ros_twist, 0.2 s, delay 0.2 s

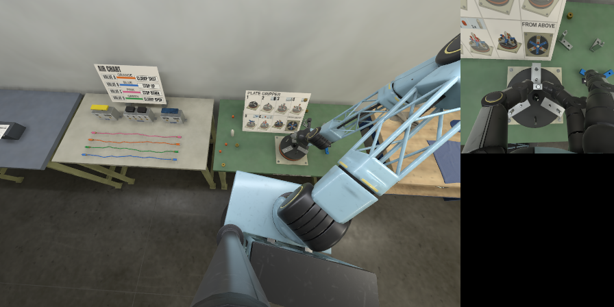R 576 -99 169, 51 4 -86, 14 -99 3, 11, tips 0 -18 175, 30 99 175, 0 17 177, -30 103 173. Camera -4 217 1072, 37 9 -92, 23 -97 0

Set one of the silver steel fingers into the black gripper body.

twist: {linear: {x: -0.001, y: 0.005, z: -0.017}, angular: {x: 0.00, y: 0.00, z: 0.00}}
gripper: {position: 0.000}
thumb: {thumb_x: 0.000, thumb_y: 0.000, thumb_z: 0.000}
index: {index_x: 0.000, index_y: 0.000, index_z: 0.000}
middle: {middle_x: 0.000, middle_y: 0.000, middle_z: 0.000}
ring: {ring_x: 0.000, ring_y: 0.000, ring_z: 0.000}
